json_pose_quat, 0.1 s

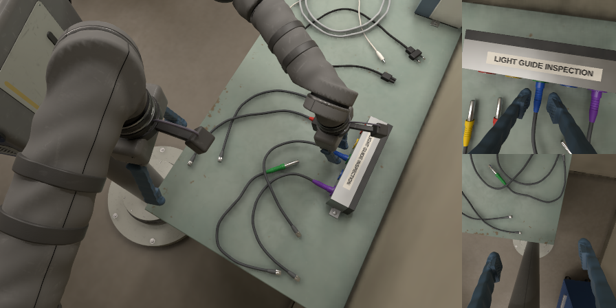R 392 -139 327, 0 0 -100, 0 -100 0, 124. L 723 44 54, 28 1 -96, -31 -95 -10, 27. Camera 570 -287 829, -13 33 -93, 98 21 -7
{"right": {"position": [0.392, -0.139, 0.327], "rotation": [0.001, -1.000, 0.001, 0.000], "gripper": 0.124}, "left": {"position": [0.723, 0.044, 0.054], "rotation": [0.026, -0.976, 0.162, -0.141], "gripper": 0.027}}

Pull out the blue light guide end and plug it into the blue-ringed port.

{"left": {"position": [0.728, 0.045, 0.040], "rotation": [0.027, -0.976, 0.162, -0.143]}}
